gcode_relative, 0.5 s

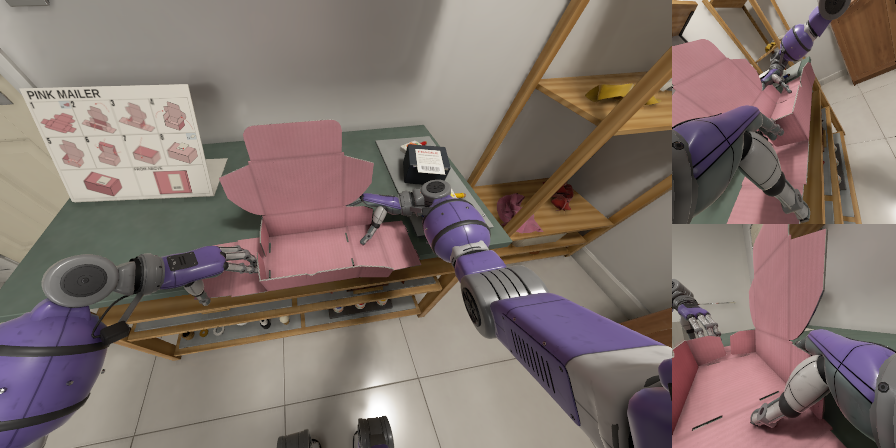R 543 -110 774, -30 69 -66, 68 64 36, 84, tips 30 -1 125, 20 100 125, 4 97 125, -12 94 122. L 412 179 801, 9 -18 -98, -44 87 -20, 96, tips 15 12 123, 21 -104 125, 4 -106 126, -13 -107 122. Base. Head -9 52. Camera 172 -11 1268, 61 -9 -78, -15 -99 0

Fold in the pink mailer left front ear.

T1 G91 G1 X0.0 Y0.0 Z0.0 A0.0 B0.0 C0.0 S88.2
T2 G91 G1 X-13.9 Y-36.5 Z4.4 A4.3 B2.1 C0.0 S96.0
T2 M100 (index) -0.6 -1.6 -0.8
